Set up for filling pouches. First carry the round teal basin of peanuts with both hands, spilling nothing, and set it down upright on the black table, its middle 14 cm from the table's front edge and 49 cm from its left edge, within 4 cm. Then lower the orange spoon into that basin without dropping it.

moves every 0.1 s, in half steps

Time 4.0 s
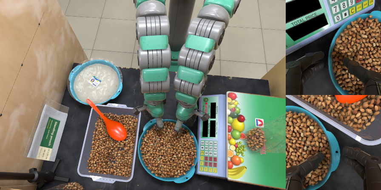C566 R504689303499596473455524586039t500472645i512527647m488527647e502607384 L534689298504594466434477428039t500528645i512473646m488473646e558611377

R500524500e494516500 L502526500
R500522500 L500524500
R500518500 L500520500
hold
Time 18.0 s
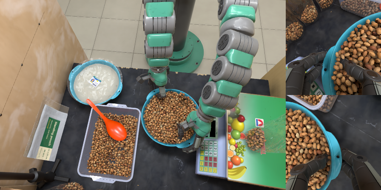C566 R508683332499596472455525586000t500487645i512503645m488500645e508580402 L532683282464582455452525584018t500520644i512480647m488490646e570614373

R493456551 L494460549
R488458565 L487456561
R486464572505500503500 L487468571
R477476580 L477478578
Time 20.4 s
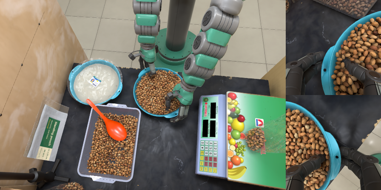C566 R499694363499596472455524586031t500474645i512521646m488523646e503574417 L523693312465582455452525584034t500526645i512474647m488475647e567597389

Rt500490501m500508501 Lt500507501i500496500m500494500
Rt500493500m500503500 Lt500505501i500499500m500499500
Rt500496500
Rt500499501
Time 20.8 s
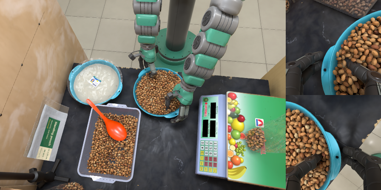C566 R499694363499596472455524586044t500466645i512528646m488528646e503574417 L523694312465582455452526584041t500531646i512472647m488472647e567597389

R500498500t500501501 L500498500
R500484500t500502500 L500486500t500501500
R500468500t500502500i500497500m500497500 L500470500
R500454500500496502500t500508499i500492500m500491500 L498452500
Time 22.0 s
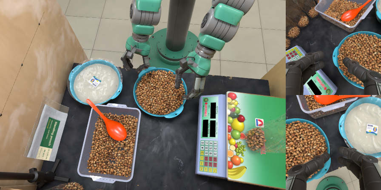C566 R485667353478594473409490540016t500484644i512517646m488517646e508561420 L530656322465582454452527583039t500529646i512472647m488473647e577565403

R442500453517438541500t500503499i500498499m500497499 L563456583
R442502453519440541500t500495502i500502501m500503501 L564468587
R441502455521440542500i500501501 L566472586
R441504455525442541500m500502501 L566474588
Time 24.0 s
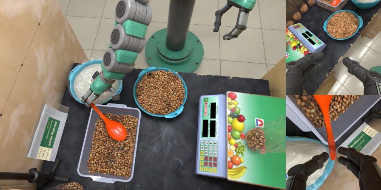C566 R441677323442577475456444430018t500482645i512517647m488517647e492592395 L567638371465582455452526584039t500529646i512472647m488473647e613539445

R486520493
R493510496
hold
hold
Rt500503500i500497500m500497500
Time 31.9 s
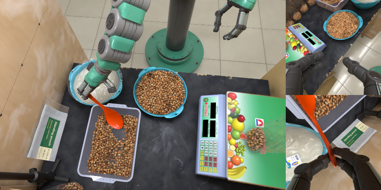C566 R440664325442577474456444430000t500493644i512506646m488504646e492582399 L567638371465582455452526584039t500529646i512472647m488473647e613539445

hold
hold
hold
hold
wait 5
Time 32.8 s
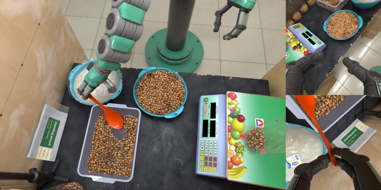C566 R440664325442577474456444430000t500493644i512506646m488504646e492582399 L567638371465582455452526584039t500529646i512472647m488473647e613539445

hold
hold
hold
hold
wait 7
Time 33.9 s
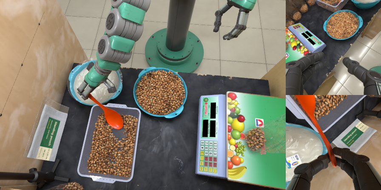C566 R440664325442577474456444430000t500493644i512506646m488504646e492582399 L567638371465582455452526584039t500529646i512472647m488473647e613539445

hold
hold
hold
hold
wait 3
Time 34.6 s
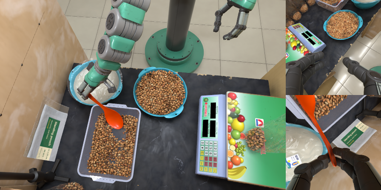C566 R440664325442577474456444430000t500493644i512506646m488504646e492582399 L567638371465582455452526584039t500529646i512472647m488473647e613539445

hold
hold
Rt500506498i500490496m500499500
hold
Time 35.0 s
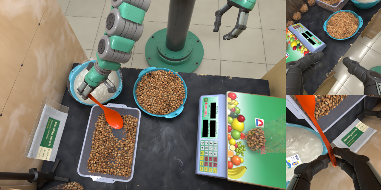C566 R440664325442577474456444430000t500492645i512506646m488504646e492582399 L567638371465582455452526584039t500529646i512472647m488473647e613539445

hold
hold
hold
hold
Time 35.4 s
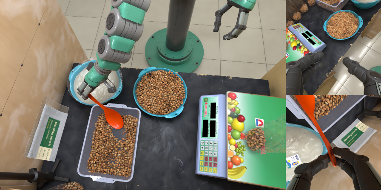C566 R440664325442577474456444430000t500492645i512506646m488504646e492582399 L567638371465582455452526584039t500529646i512472647m488473647e613539445

hold
hold
hold
hold
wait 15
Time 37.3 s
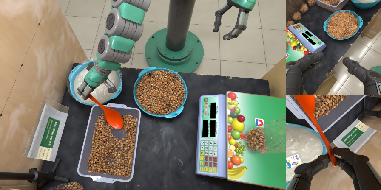C566 R440664325442577474456444430000t500492645i512506646m488504646e492582399 L567638371465582455452526584039t500529646i512472647m488473647e613539445

hold
hold
hold
R494514500
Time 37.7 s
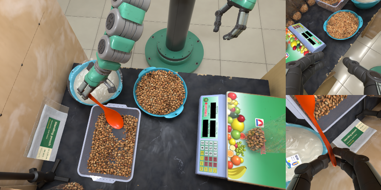C566 R440664325442577474456444430000t500492645i512506646m488504646e492582399 L567638371465582455452526584039t500529646i512472647m488473647e613539445

R489530499
R485540500
R487540499
R489534499t500507497i500495498m500495498
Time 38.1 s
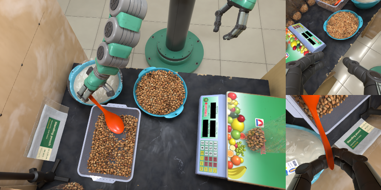C566 R438671325442577474456444430000t500494644i512502645m488504646e490587397 L567638371465582455452526584039t500529646i512472647m488473647e613539445

R492526500
R492520500i500496499
R492518500
R496512501t500500499i500501499m500501499
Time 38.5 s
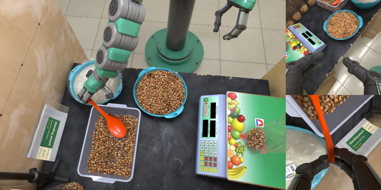C566 R436676324442577474456444430000t500495644i512502646m488503646e488590396 L567638371465582455452526584039t500529646i512472647m488473647e613539445

Rt500490501i500511501m500511501
Rt500484501i500518501m500517501
Rt500485501m500516501
hold
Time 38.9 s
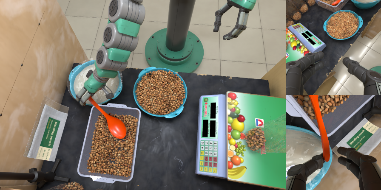C566 R436677325442577474456444430021t500480645i512518647m488518646e488591396 L567638371465582455452526584039t500529646i512472647m488473647e613539445

Rm500504500
Ri500502500
hold
hold
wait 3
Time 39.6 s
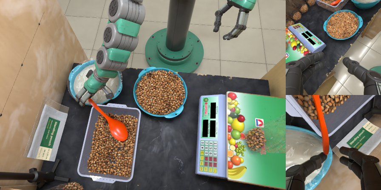C566 R436677325442577474456444430026t500478645i512521647m488521646e488591396 L567638371465582455452526584039t500529646i512472647m488473647e613539445

hold
hold
R504506501498502499500t500501500i500499500m500499500
R510510499496502499500t500502499i500498499m500498499
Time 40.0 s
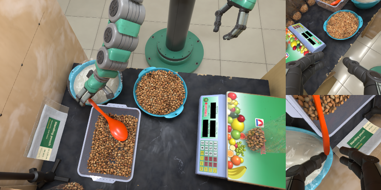C566 R437677325442577474455443431025t500478645i512521647m488520646e488591396 L567638371465582455452526584039t500529646i512472647m488473647e613539445

R514510497494504500500t500501500i500498500m500498500
R515508494493504498500t500504500i500495500m500496500
R516506492493502498500t500503501
R516506492493502498500t500504500m500497500
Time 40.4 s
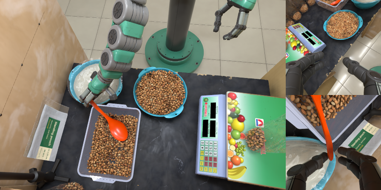C566 R440679324442577472453441434018t500482645i512516647m488517646e490592396 L567638371465582455452526584039t500529646i512472647m488473647e613539445

Ri500498499
Rt500501500i500499500
Rt500502500i500498500m500499500
Rt500499500i500501500m500501500
Rt500500501i500501500m500500501
hold
Rm500499500
hold
Rt500500499
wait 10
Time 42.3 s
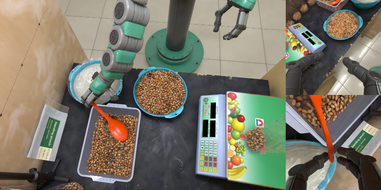C566 R441679323443577471453440435015t500483645i512516646m488515647e491592396 L567638371465582455452526584039t500529646i512472647m488473647e613539445

hold
hold
hold
R504500499
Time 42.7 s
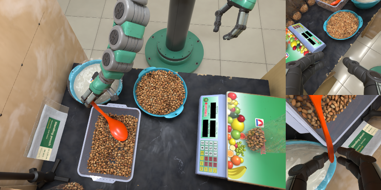C566 R441679323443577471453440435015t500483645i512516646m488515647e491592396 L567638371465582455452526584039t500529646i512472647m488473647e613539445

R508500500t500502500i500498500m500497500
Rt500504500i500496500m500495500
hold
Rt500504500i500496500m500495500
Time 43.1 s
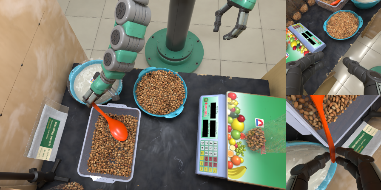C566 R442679323443577471453440435008t500487645i512512646m488511647e492592396 L567638371465582455452526584039t500529646i512472647m488473647e613539445

Rt500504500i500496500m500495500
Rt500504500i500496500m500499500
Rt500499500i500496500
Ri500495500
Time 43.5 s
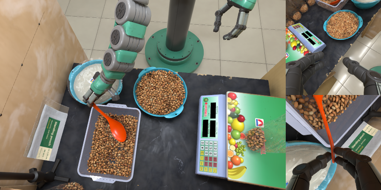C566 R442679323443577471453440435004t500488645i512509647m488510647e492592396 L567638371465582455452526584039t500529646i512472647m488473647e613539445

Rt500502500i500499500m500497499
R500500500t500507498i500499499m500495498
Rt500511496i500497498m500493497
Ri500495497m500493497
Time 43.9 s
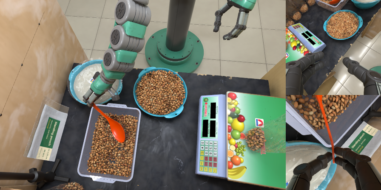C566 R442679323443577471453440435000t500491645i512509647m488509646e492592396 L567638371465582455452526584039t500529646i512472647m488473647e613539445

R500498500i500493497
R500488500m500493497
R502478501
R500464502
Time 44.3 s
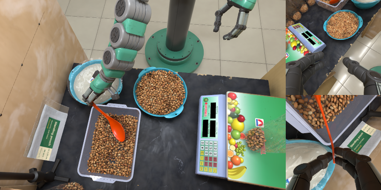C566 R442676323443577471453440435000t500491645i512508646m488508646e492591397 L567638371465582455452526584039t500529646i512472647m488473647e613539445

R500456502
R499450502
R500452502
R500462502
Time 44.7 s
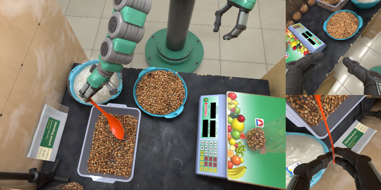C566 R442666324443577471453440435000t500491645i512508646m488508646e493584399 L567638371465582455452526584039t500529646i512472647m488473647e613539445

R500474502
R499488502
hold
hold
hold
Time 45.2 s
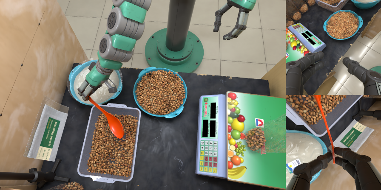C566 R442664324443577471453440435000t500491645i512508646m488508646e493582400 L567638371465582455452526584039t500529646i512472647m488473647e613539445

R508490508498498499500
R519482518495496497500
R537486532488492495500
R553498544483488492500e537452555
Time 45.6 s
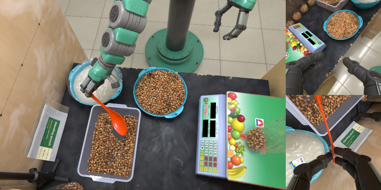C566 R446662327445576466454438436000t500491645i512508646m488508646e496577404 L567638371465582455452526584039t500529646i512472647m488473647e613539445

R564508558479484491500e546456567
R572512562476482488500e556468572
R567516561476480486500
R563514560478480485500
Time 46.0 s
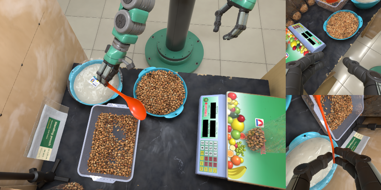C566 R460664339455572448457431442000t500491645i512508646m488508646e508571419 L567638371465582455452526584039t500529646i512472647m488473647e613539445

R564516558478480485500 L500500500
R565518560478480485500
R565524560476480486500
R564536556478480485500e578578552
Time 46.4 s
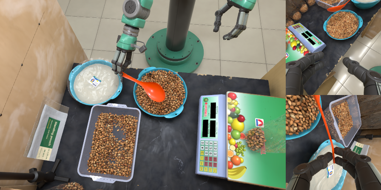C566 R473668351470565431458426448000t500491645i512508646m488508646e527580433 L567638371465582455452526584039t500529646i512472647m488473647e613539445

R555552546480482487500e553580530
R544566534485486489500e529574507
R526566520492492494500e510556489
R513556509e497536480
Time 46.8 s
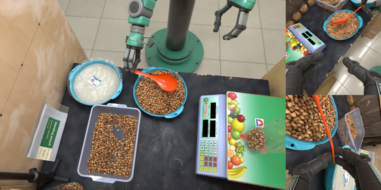C566 R482679359481558421458423453000t500491645i512508646m488508646e536595436 L567638371465582455452526584039t500529646i512472647m488473647e613539445

R505540503e494522483
R502530501e497520488
R502522500e500518494
R500518500e500516494
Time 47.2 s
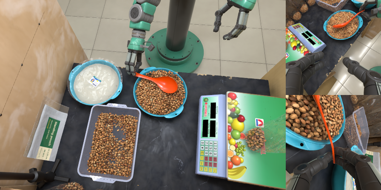C566 R483686359482559421457423453000t500491645i512508646m488508646e535600434 L567638371465582455452526584039t500529646i512472647m488473647e613539445

R500510500
hold
hold
hold
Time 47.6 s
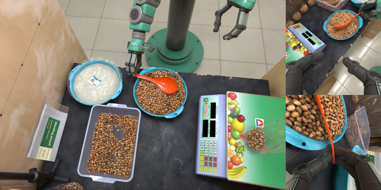C566 R483687359482559421457423453000t500491645i512508646m488508646e535601433 L567638371465582455452526584039t500529646i512472647m488473647e613539445

hold
hold
hold
hold
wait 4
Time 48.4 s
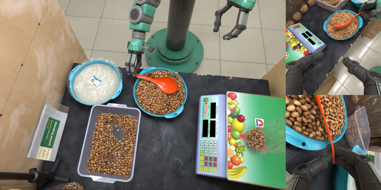C566 R483687359482559421457423452000t500491645i512508646m488508646e535601433 L567638371465582455452526584039t500529646i512472647m488473647e613539445

Rt500506498i500493497m500493498
hold
Rt500503499i500496499m500496499
Rt500501500i500499500m500500499
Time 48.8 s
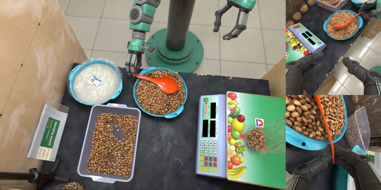C566 R483687359482559421457423452000t500491645i512508646m488508647e535601433 L567638371465582455452526584039t500529646i512472647m488473647e613539445

Rt500500499i500501500m500501500
Rt500499499i500502499m500502499
Rt500498499i500502499m500502499
Rt500497500i500503500m500503500
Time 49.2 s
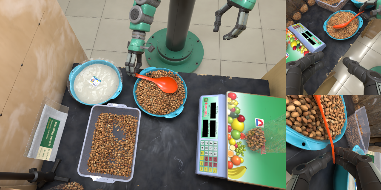C566 R483687359482559421457423452004t500489645i512510646m488510646e535601433 L567638371465582455452526584039t500529646i512472647m488473647e613539445

Rt500492500i500508500m500508500
Rt500490501i500510501m500510501
Rm500508500
hold
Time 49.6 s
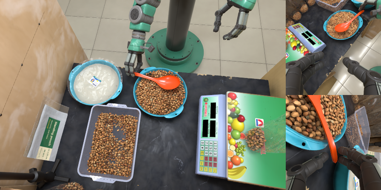C566 R483687359482559421457423452020t500481645i512518646m488518647e535601433 L567638371465582455452526584039t500529646i512472647m488473647e613539445

Rt500498500i500502500
hold
R501496506
R504488517
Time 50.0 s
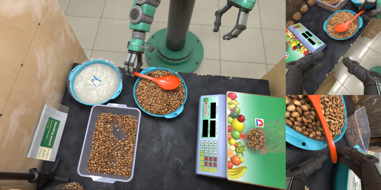C566 R483687360482559421457423452025t500478645i512521647m488521646e535601434 L567638371465582455452526584039t500529646i512472647m488473647e613539445

R507478527502500500500
R508466531508500498500
R508454531517500496500t500495500i500505500m500505500
R505438521527500493500t500489500i500511500m500511500
